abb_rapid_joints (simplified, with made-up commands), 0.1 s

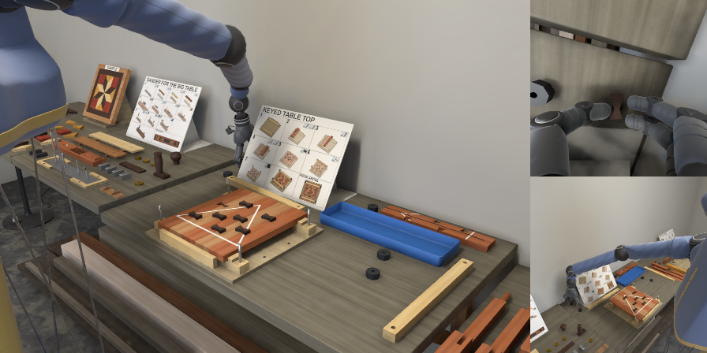R joints 68 21 -93 41 -62 -13 125, 991 -307 18, 13 -9 -99, 95 -28 15, 22, tips 0 -23 159, 15 22 161, -15 21 160. Torso joints 900. Base. Camera -776 -992 724, 88 31 -37, 32 -95 -2
MoveAbsJ [68.0,21.3,-92.6,41.4,-61.8,-13.0,124.9], v10, fine, tool0;
g_MoveTo 22.3;
Set_thumb [0.0,-23.3,158.9];
Set_index [15.2,21.8,160.6];
Set_middle [-15.2,21.2,160.3];
Set_torso [899.8];
Set_base [0.0,0.0,0.0];

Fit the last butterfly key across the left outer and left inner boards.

MoveAbsJ [67.7,21.0,-92.7,40.8,-61.3,-13.0,124.5], v60, fine, tool0;
g_MoveTo 10.1;
Set_thumb [0.0,-16.9,158.9];
Set_index [15.2,16.4,160.6];
Set_middle [-15.2,16.3,160.3];
